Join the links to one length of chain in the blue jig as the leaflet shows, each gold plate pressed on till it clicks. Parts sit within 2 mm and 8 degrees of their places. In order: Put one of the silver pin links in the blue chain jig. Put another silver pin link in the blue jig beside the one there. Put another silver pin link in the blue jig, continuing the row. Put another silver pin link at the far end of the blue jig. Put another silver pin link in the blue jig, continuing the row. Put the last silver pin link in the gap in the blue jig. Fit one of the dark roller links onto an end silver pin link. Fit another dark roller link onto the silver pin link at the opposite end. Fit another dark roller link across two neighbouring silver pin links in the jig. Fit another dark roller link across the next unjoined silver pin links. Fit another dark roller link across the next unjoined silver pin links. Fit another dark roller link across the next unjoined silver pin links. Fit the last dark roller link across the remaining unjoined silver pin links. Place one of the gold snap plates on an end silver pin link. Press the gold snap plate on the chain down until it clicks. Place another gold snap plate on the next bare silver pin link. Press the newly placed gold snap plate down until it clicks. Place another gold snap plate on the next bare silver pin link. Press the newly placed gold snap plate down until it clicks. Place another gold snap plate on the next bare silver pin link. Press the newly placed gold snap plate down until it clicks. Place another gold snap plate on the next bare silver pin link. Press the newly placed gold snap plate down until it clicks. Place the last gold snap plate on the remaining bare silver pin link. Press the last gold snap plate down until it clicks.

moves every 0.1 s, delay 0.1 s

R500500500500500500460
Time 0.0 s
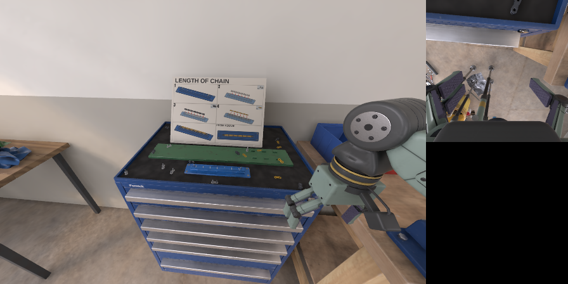C532 R564579296500600500600500499120e582548213 E501532

R497495501500500500460
R493488503500501500460
R481484509500502500460e502490516
R467482517500502500460e508492532
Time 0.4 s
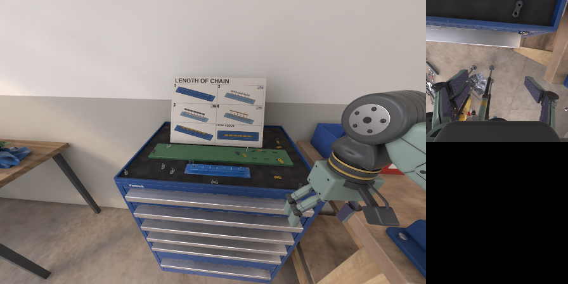C532 R562576297500600500600500497101e581546214 E501532

R457484521500503500460e509491543
R453488523500504500460e508491548
R452492523500504500460e506493552
R451493523500504501460e505499560
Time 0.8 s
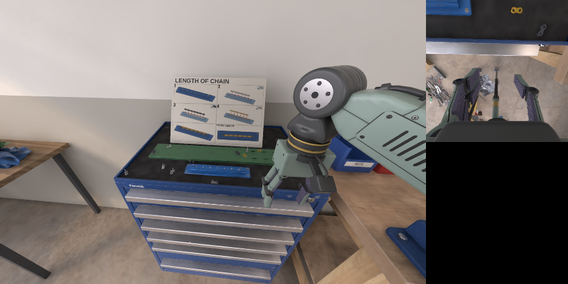C532 R543570306501600500600499493065e584542230 E501532

R451494523500504501460e501500562
R452496524500504501467e495499562
R451497524500504500500e488492557
R451498524500504500500e482486550
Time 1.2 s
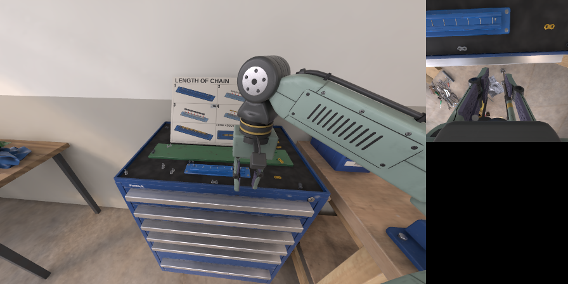C532 R522567316500600500599500487028e584540257 E501532

R452498523501503501500e479489549
R450498524501504501500e475488547
R451500524501504501500e472492548
R450501524501504500500e469494548
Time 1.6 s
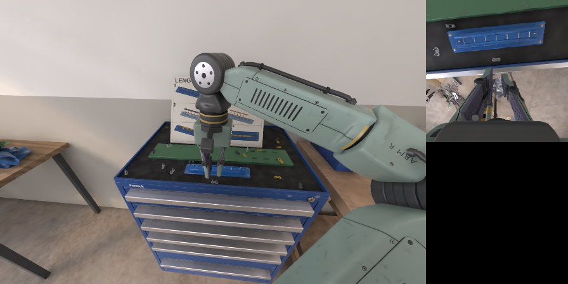C532 R501566326501600500598499481018e575535278 E501532

R451502524500504501500e467501549
R451502525500504501500e464502546
R455504523501503501500e465505541
R462505519501503500500e469509535
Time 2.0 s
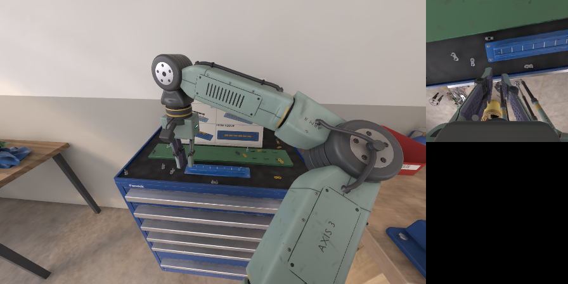C532 R480567336500600499597499475018e560534299 E501532

R471506515
R481506510501502501500
R491504505501501501500
R497502503
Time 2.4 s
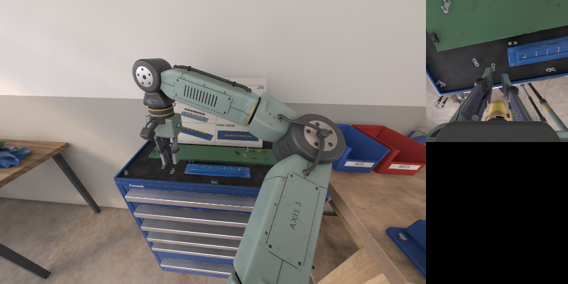C532 R468569341500600500596500472018e549536310 E501532

R499502501
R500501500
hold
hold
hold
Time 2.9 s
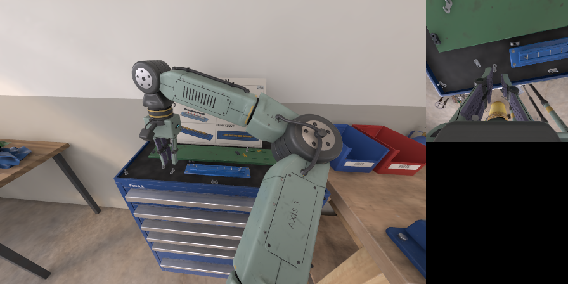C532 R468570342500600500596500472018e548536311 E501532

hold
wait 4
R499508501
R498516502
R497520503
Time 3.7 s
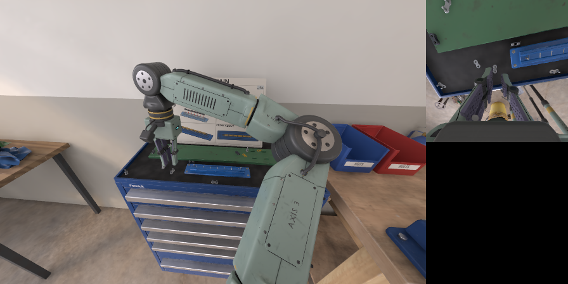C532 R468572342500600500596500472018e549536311 E501532

R497520503
R498516502500501500500
R500511500
R500506500
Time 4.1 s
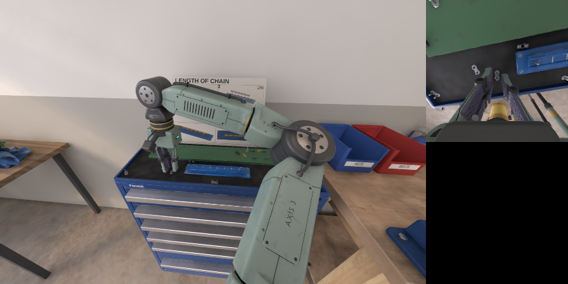C532 R467580343500600500596500472018e549540313 E501532

R500504500
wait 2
R500500500
hold
R500500500500500500482
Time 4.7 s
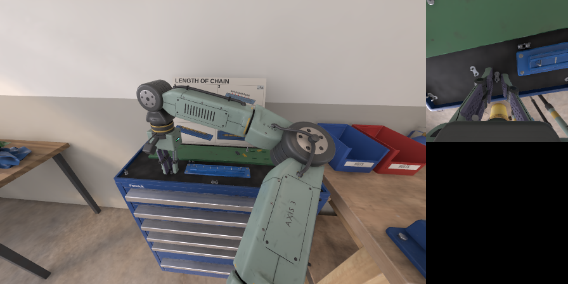C532 R467581343500600500596500471018e549541313 E501532

hold
hold
hold
hold
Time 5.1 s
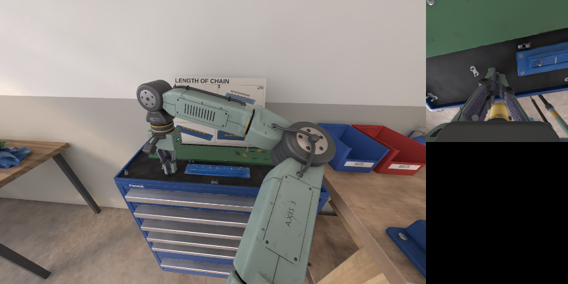C532 R467581343500600500596500471004e549541313 E501532

hold
hold
hold
hold
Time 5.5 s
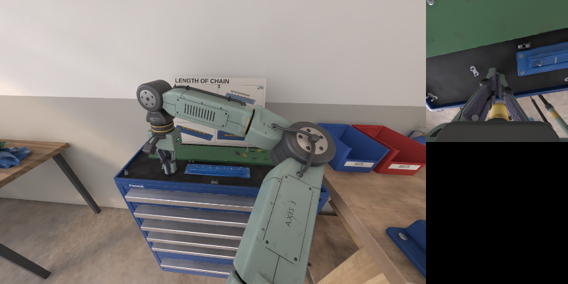C532 R467581343500600500596500471003e549541313 E501532

hold
R500499500
R500495500
R503489500500497500500
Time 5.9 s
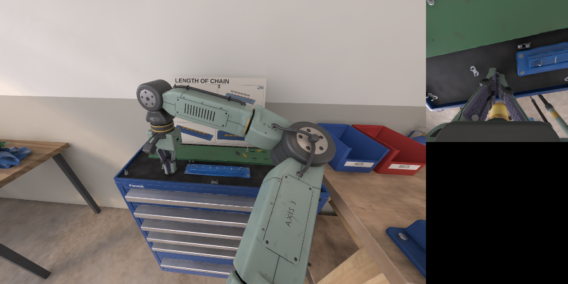C532 R467581343500600500596500471003e549541313 E501532

R516484500500486500500e509500494
R529481500500474500500e517507491
R536485500500468500500e521515492
R538491500500466499500e523512488
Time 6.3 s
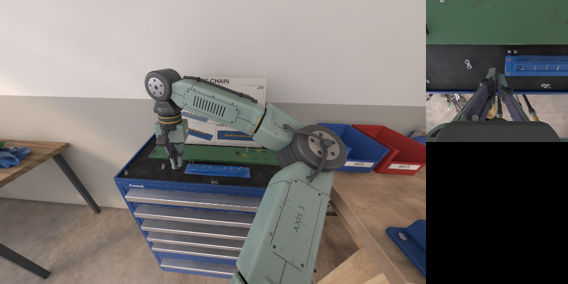C532 R475574343499600500600501497003e553541311 E501532

R538494500500465499500e524503481
R538495499500465499500e524498476
R538497499500465499500e522497475
R538499500499465500500e521499475
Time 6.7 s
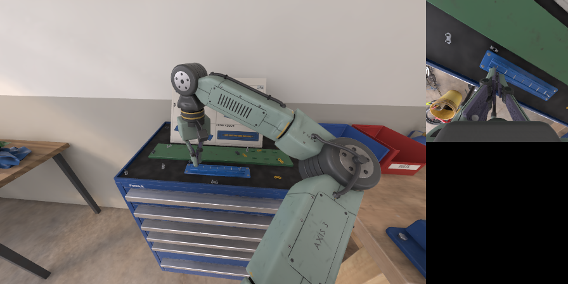C532 R491571343500600501589500546003e563545304 E501532

R537500500499466500500e520500475
R537500499500466500500e519500475
R537501499500466499500e518501475
R536503500500466499500e516501475
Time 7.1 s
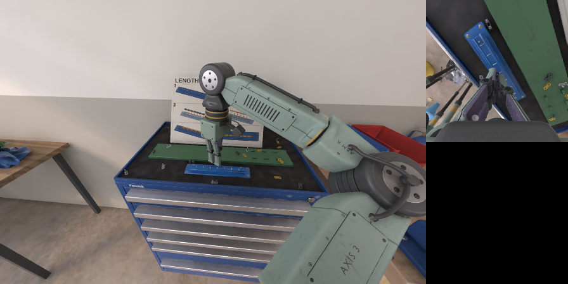C532 R507571343499600500555500584003e572545293 E501532

R531505500500470500500e513502478
R526505500500475500500e510500481
R520505500500482499500e508501486
R512505500500489499500e505505494
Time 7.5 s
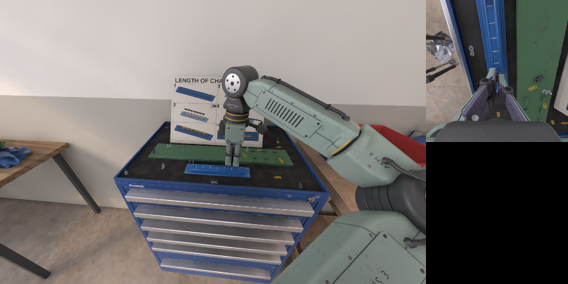C532 R520573343500600500517500599003e578545283 E501532

R506505500500494500500e503505498
R502503500
hold
hold
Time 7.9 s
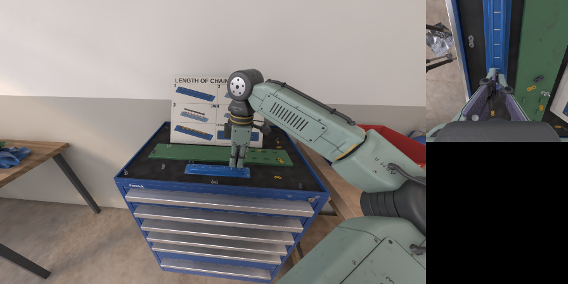C532 R523575343500600500509500600003e580547281 E501532

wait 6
R500503500500500501500e501499497
R500506500e502498494
R500506500500500501500e501495493
R500505500e500494493
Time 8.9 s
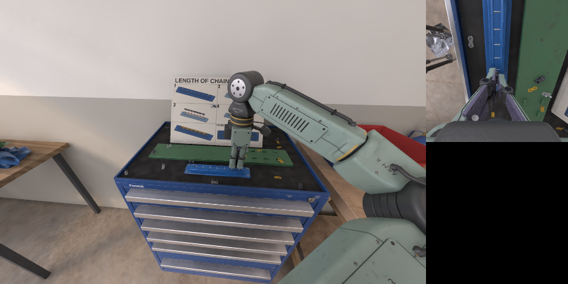C532 R523576343499600500509500600003e580546280 E501532

R500506500e501497495
R500506500
R500503500
R500502500
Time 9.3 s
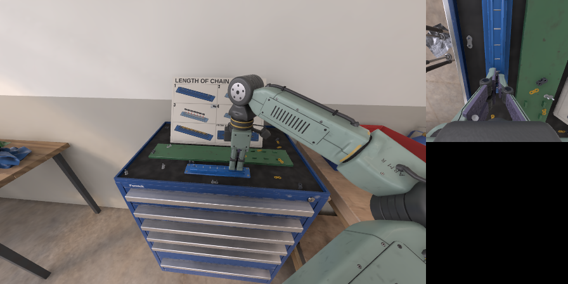C532 R523578343499600500509500600003e580545278 E501532

hold
R500501500
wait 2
R500501500500500500540
R500501500500500500540
R500501500500500500540
